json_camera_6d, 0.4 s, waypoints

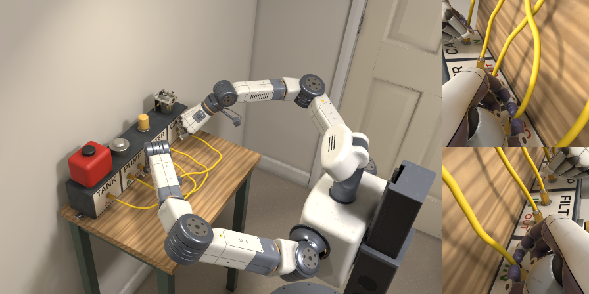R -132 -48 1772, -48 33 81, -59 56 -58, 0, tips 18 36 106, 19 53 107, 6 45 62, -10 43 56, -22 42 51. L -245 79 1617, -62 48 62, -47 41 -78, 0, tips 18 -35 106, 20 -52 107, 7 -45 63, -10 -43 56, -22 -42 51. Camera 1173, 5 -75 -65
{"right": {"position": [-0.132, -0.048, 1.772], "rotation": [0.645, 0.760, 0.076, -0.592, 0.561, -0.579], "gripper": 0.000, "thumb": [0.018, 0.036, 0.106], "index": [0.019, 0.053, 0.107], "middle": [0.006, 0.045, 0.062], "ring": [-0.010, 0.043, 0.056], "little": [-0.022, 0.042, 0.051]}, "left": {"position": [-0.245, 0.079, 1.617], "rotation": [0.626, 0.780, 0.028, -0.471, 0.406, -0.783], "gripper": 0.000, "thumb": [0.018, -0.035, 0.106], "index": [0.020, -0.052, 0.107], "middle": [0.007, -0.045, 0.063], "ring": [-0.010, -0.043, 0.056], "little": [-0.022, -0.042, 0.051]}}

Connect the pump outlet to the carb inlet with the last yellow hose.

{"right": {"position": [-0.147, -0.052, 1.784], "rotation": [0.644, 0.761, 0.079, -0.591, 0.561, -0.580], "gripper": 0.000, "thumb": [0.020, 0.054, 0.096], "index": [0.022, 0.039, 0.098], "middle": [0.006, 0.044, 0.062], "ring": [-0.011, 0.043, 0.056], "little": [-0.021, 0.041, 0.051]}, "left": {"position": [-0.262, 0.076, 1.626], "rotation": [0.624, 0.781, 0.029, -0.472, 0.406, -0.783], "gripper": 0.001, "thumb": [0.019, -0.052, 0.097], "index": [0.022, -0.038, 0.098], "middle": [0.007, -0.045, 0.063], "ring": [-0.011, -0.042, 0.056], "little": [-0.022, -0.042, 0.051]}}
